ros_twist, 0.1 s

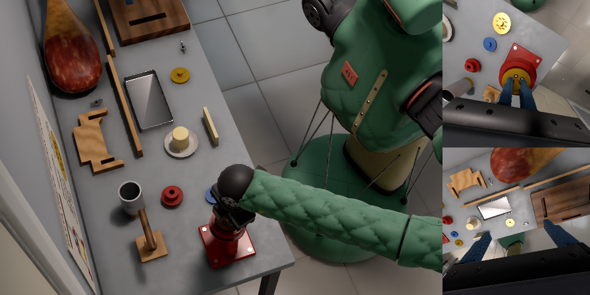R 595 -497 345, 0 0 -100, -34 -94 0, 110. L 701 133 162, 0 -12 -99, 0 99 -12, 15. Camera 1048 578 1439, -30 -41 -86, -82 57 1

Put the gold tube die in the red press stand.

right_twist: {linear: {x: -0.001, y: -0.001, z: 0.000}, angular: {x: 0.00, y: 0.00, z: 0.00}}
right_gripper: {position: 0.110}
left_twist: {linear: {x: -0.005, y: -0.005, z: -0.012}, angular: {x: 0.13, y: 0.01, z: 0.00}}
left_gripper: {position: 0.000}
